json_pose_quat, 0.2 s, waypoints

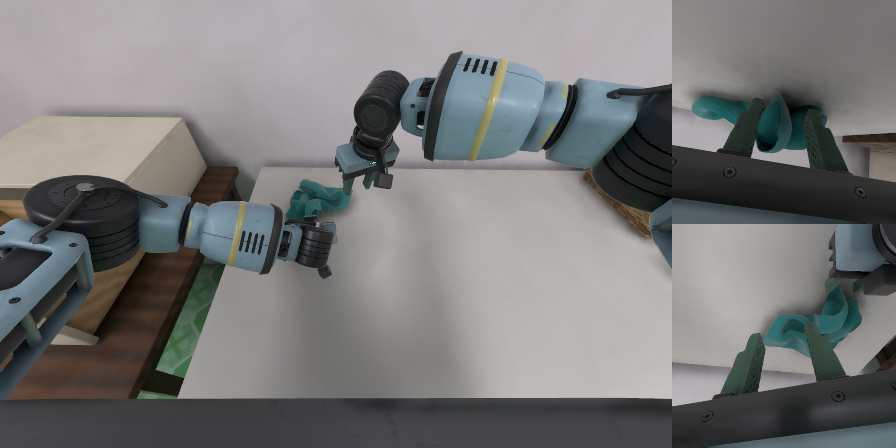R 606 -49 186, 24 10 -96, -42 91 -1, 41. L 604 66 33, 73 11 -67, -15 99 0, 41. Base. Head 0 50. Camera 192 0 543, 64 0 -77, 0 -100 0
{"right": {"position": [0.606, -0.049, 0.186], "rotation": [0.130, -0.211, 0.969, 0.025], "gripper": 0.041}, "left": {"position": [0.604, 0.066, 0.033], "rotation": [0.406, -0.066, 0.911, 0.032], "gripper": 0.041}, "base": [0.000, 0.000, 0.000], "head": [-0.002, 0.872]}

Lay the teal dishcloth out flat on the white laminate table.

{"left": {"position": [0.611, 0.066, 0.026], "rotation": [0.404, -0.066, 0.912, 0.032]}}
